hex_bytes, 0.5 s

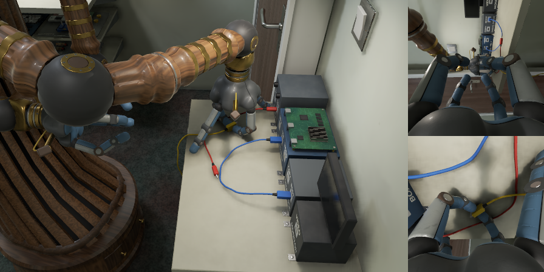R 83 680 738, 0 100 0, -65 0 76, 6, tips 0 -12 162, 141 0 162, 2 13 162, -139 0 163. L -185 542 614, 100 3 -5, -6 71 -71, 48, tips 0 34 178, 33 0 179, 0 -34 179, -33 0 179. Camera 679, 0 69 72, 100 0 0

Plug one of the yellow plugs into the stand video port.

800800800800800800FFF80081C7EC79580084F7FA7DE7E086480084D800800800800800800C1C800800800800800800800800800800800800
